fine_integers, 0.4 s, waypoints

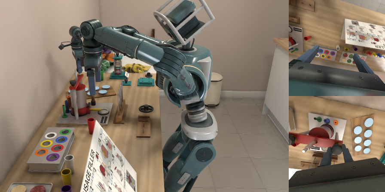R 591 -200 247, 1 0 -100, 38 -92 0, 31. L 400 338 389, 0 0 -100, 0 100 0, 110. Base. Camera 203 1335 826, 1 -90 -43, -100 -2 1
59137,-19995,24729,-30809,-6132,-112,3107,40037,33771,38871,-4,-31409,13,11000,0,0,0

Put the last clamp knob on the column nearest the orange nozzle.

59136,-19982,24063,-30835,-5999,-111,45,40034,33763,38851,-5,-31409,10,11000,-11,-4,1
